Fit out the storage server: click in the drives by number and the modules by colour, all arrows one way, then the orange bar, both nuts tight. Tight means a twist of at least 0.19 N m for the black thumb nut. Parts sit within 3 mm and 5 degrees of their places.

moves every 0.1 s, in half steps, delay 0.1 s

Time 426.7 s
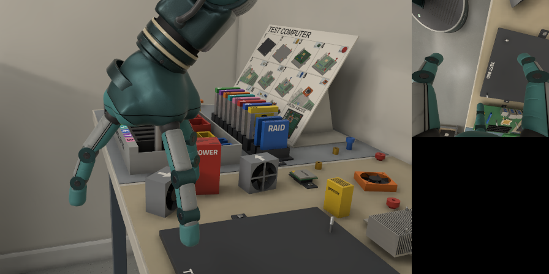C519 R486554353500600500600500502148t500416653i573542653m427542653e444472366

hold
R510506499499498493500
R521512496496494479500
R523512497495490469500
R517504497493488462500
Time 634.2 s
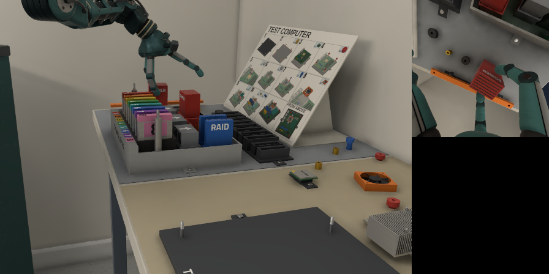C519 R468562544517598504404517480111t500384631i533519653m467519653e415503479

Ri487492498m515491498
Ri483490496m516490497
Rm517490496
Ri483490495
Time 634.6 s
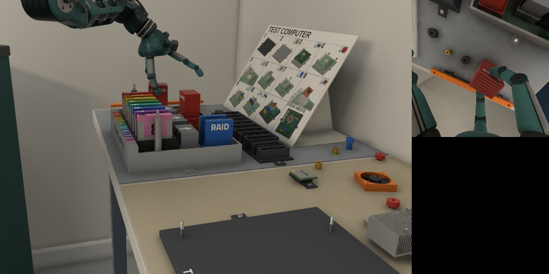C519 R468561544517598504404517480100t500384631i525515656m474515656e415503479

R502504501m516491495
hold
hold
R501476503
R501448503
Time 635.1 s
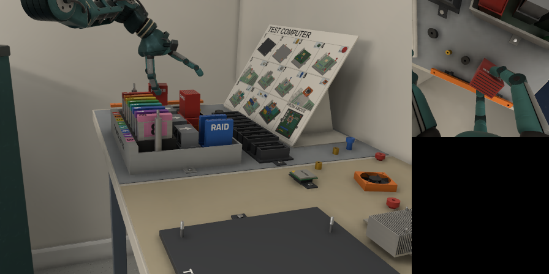C519 R468561544517598503404517480100t500384631i526515656m475515656e415503478

R503428503
R500420500
R499418497
R501420498
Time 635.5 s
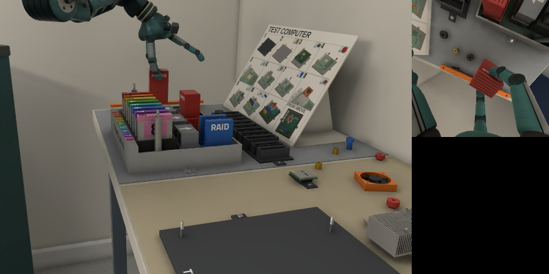C519 R469548544517598504404517480100t500384631i525514657m474515657e415503479

R503422497499504502500
R507424488499510502500
R522442463501530503500
R534462438500548504500
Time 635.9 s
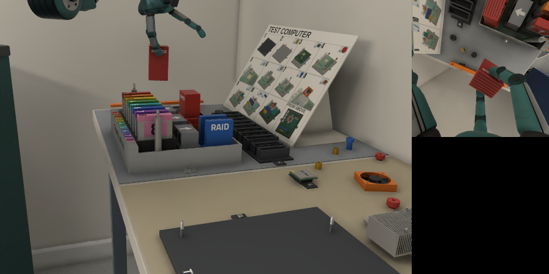C519 R469531543517599503403517483100t500384631i525514657m474515657e417502482

R540480424500558506500
R543492423498562504500
R546498421498564504500
R543498423497562501500
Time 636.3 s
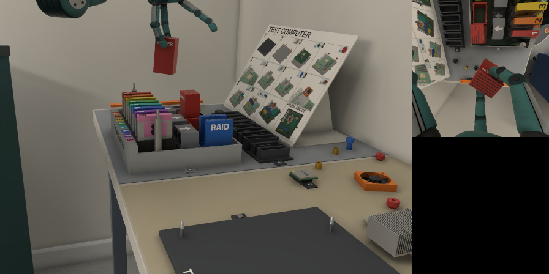C519 R477526528514599497404514524100t500384631i525514657m474515657e422501483

R544498421496562500500
R544498419496562498500
R547498413499560493500
R548504411499554487500
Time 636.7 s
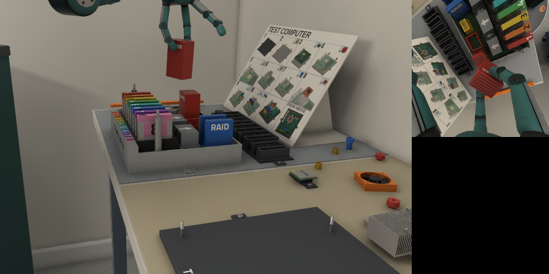C519 R487526511510599491425514565100t500384631i525514657m474515657e428500483

R541524422498550488500
R532550438500544496500
R518570466498534504500
R506578492497524507500
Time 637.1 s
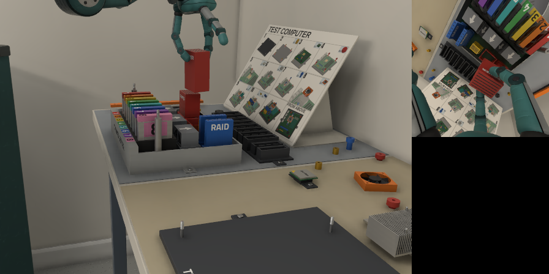C519 R496532493512598486456518588100t500384631i525514657m474515657e432500479

R502566501498514506500
R499548502
R497524501
hold
